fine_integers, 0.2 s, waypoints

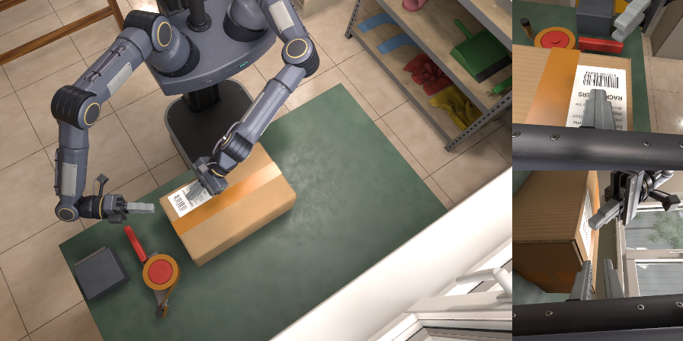R 488 -453 952, 52 85 -10, 2 10 99, 14. L 513 -331 939, 5 -77 -64, -100 -6 0, 0. Base. Camera 894 -369 2074, -29 21 -94, 53 85 3
48832,-45300,95157,5271,20153,18073,1413,51276,-33140,93883,17567,-16525,8265,0,0,0,0

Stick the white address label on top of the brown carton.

48812,-45308,95157,5252,20164,18091,1413,51185,-35318,93460,17613,-16568,8188,40,-2,9,-3
